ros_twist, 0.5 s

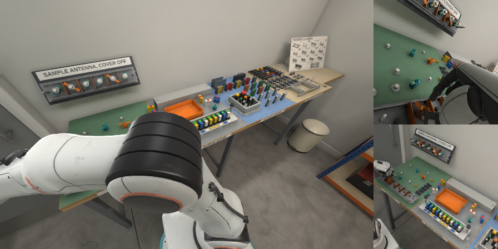R 409 412 86, 12 -12 -99, 82 -54 16, 4, tips 30 42 177, 30 92 178, 8 44 107, -14 54 84, -30 53 77. Base. Camera 17 133 611, 67 -23 -71, -32 -95 0

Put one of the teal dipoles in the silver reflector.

twist: {linear: {x: 0.117, y: -0.013, z: 0.074}, angular: {x: 0.06, y: 0.12, z: 1.06}}
gripper: {position: 0.005}
thumb: {thumb_x: 0.000, thumb_y: 0.000, thumb_z: 0.000}
index: {index_x: 0.000, index_y: 0.000, index_z: 0.000}
middle: {middle_x: 0.000, middle_y: 0.003, middle_z: -0.005}
ring: {ring_x: 0.000, ring_y: 0.000, ring_z: 0.000}
little: {little_x: 0.000, little_y: 0.000, little_z: 0.000}
cmd_vel: {linear: {x: 0.000, y: 0.000}, angular: {z: 0.000}}
